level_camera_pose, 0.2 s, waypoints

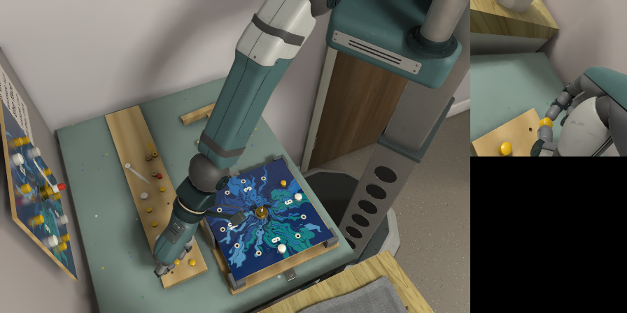R -131 789 309, -8 100 1, -65 -5 -75, 2, tips 18 34 106, 18 59 108, 7 43 67. Base. Camera 840, 0 80 60, 100 1 0
R467697327492600501435495425002t500500500i500500500m500500500 B500500500

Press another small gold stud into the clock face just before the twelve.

R478690331492600501437495423000t500502499i500498499m500500501
